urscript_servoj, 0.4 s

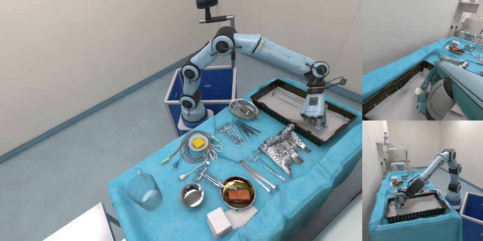R joints -80 14 26 75 -48 64 136, 517 694 30, 17 35 -92, 90 -43 0, 5, tips 21 39 128, 22 69 130, 7 53 77, -11 49 69, -25 49 62. Camera 1219 332 848, -63 -29 -71, -21 96 -21
servoj([-1.4028, 0.2519, 0.4574, 1.3099, -0.8342, 1.1137, 2.3652])
rq_move(245)
set_thumb([0.021, 0.039, 0.128])
set_index([0.022, 0.069, 0.130])
set_middle([0.007, 0.053, 0.077])
set_ring([-0.011, 0.049, 0.069])
set_little([-0.025, 0.049, 0.062])

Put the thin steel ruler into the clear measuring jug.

servoj([-1.4004, 0.2542, 0.4502, 1.2908, -0.8494, 1.1070, 2.3770])
rq_move(255)
set_thumb([0.021, 0.044, 0.126])
set_index([0.023, 0.065, 0.128])
set_middle([0.007, 0.053, 0.078])
set_ring([-0.012, 0.049, 0.069])
set_little([-0.025, 0.049, 0.063])
